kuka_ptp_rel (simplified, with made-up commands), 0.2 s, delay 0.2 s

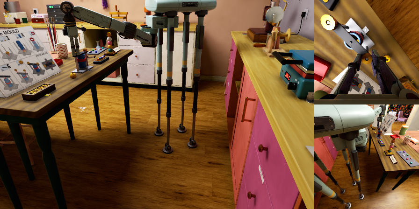R joints -59 107 75 58 82 112 161, 765 295 998, 0 0 -100, -29 96 0, 26. Torso joints 572. Base. Camera 648 1724 1285, -24 -87 -43, -96 27 -1

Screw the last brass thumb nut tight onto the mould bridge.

GRIP(0.0)
